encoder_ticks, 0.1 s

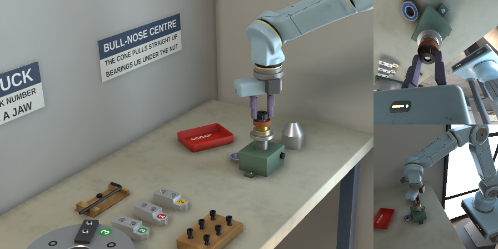R joints 15 22 15 96 -27 73 -157, 550 -32 146, 0 0 -100, -65 -76 0, 28. Torso joints 423. Camera -92 1119 680, 56 -73 -39, -80 -59 -5
2216,2301,2220,3144,1742,2879,260,28,423

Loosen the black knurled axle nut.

2230,2305,2237,3141,1734,2881,181,0,423
